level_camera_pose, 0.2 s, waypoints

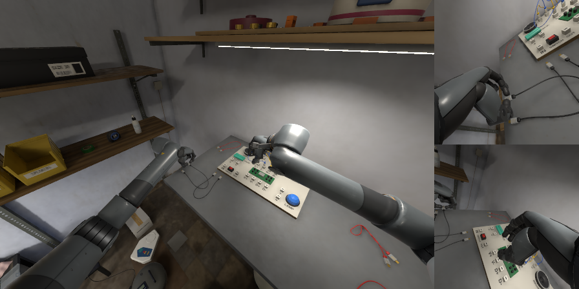R 148 390 450, -17 98 13, -1 -14 99, 29, tips 17 24 123, 26 70 124, 6 70 125, -13 40 67. L -157 554 583, 2 100 6, -51 6 -86, 1, tips 17 -33 108, 25 -55 109, 6 -44 65, -13 -42 58. Base. Head 0 36. Camera 1470, 0 59 81, 100 0 0
R537597363483598513499486599029t500500500i500500500m500500500r500500500 L461638396502600506449506414001t500500500i500500500m500500500r500500500 B500500500 E500500

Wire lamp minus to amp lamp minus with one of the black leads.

L463630391504599512450512414000t501495498i500504498
